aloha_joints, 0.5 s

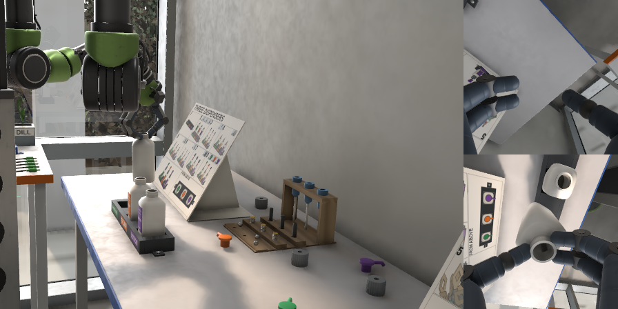R joints -58 -7 113 -31 -84 -126, 319 60 214, -4 -1 -100, -100 -2 4, 18, tips 0 -17 128, 12 18 131, -12 18 131. L joints 18 -7 118 -42 -107 -102, 367 386 242, 0 0 -100, -34 94 0, 45, tips 0 32 130, 12 -31 131, -12 -31 131. Torso joints 817. Base. Camera -393 -1109 464, 64 74 -20, 76 -65 5
[0.306, -0.122, 2.051, -0.735, -1.870, -1.779, 0.36, 0.000, 0.032, 0.130, 0.012, -0.031, 0.131, -0.012, -0.031, 0.131, -1.011, -0.126, 1.976, -0.545, -1.464, -2.207, 0.14, 0.000, -0.017, 0.128, 0.012, 0.018, 0.131, -0.012, 0.018, 0.131, 0.817, 0.000, 0.000, 0.000]

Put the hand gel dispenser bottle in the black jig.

[0.306, -0.123, 2.052, -0.735, -1.870, -1.779, 0.36, 0.000, 0.032, 0.129, 0.012, -0.031, 0.130, -0.012, -0.031, 0.130, -1.048, -0.081, 1.765, -0.418, -1.223, -2.361, 0.02, 0.000, -0.006, 0.123, 0.012, 0.006, 0.124, -0.012, 0.007, 0.125, 0.817, 0.000, 0.000, 0.000]
